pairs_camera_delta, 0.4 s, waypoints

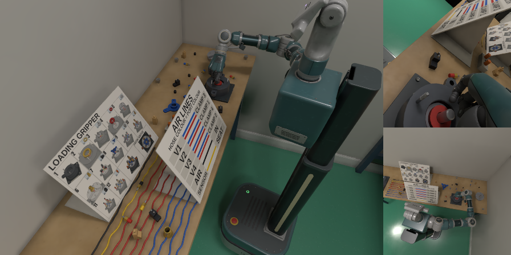R 143 -251 1342, 0 68 73, -34 68 -64, 27, tips 17 18 107, 17 74 108, 6 45 65, -10 41 58, -22 41 52. Base. Camera 884, 0 -68 -73

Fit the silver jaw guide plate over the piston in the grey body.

position x=-1 y=-12 z=-14 grip=+5 thumb thumb_x=-1 thumb_y=-4 thumb_z=+1 index index_x=-1 index_y=+5 index_z=+1 middle middle_x=+0 middle_y=-2 middle_z=+9 ring ring_x=+0 ring_y=-1 ring_z=+5 little little_x=+1 little_y=-2 little_z=+5
